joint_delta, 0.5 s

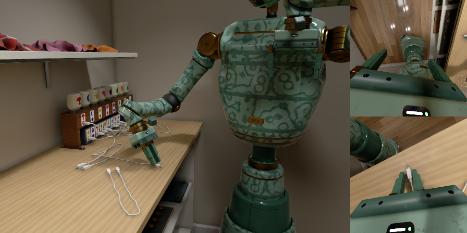R joints 14 33 -7 92 105 -119 -46, 394 -289 26, -6 50 -86, 99 12 0, 21. L joints 117 42 -87 133 -102 112 -125, 295 141 358, 0 0 -100, 0 -100 0, 110. Torso joints 407. Base. Camera 1132 300 412, -81 -55 -22, -56 83 0

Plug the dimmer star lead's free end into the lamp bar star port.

R498491501488483509483500 B500500500
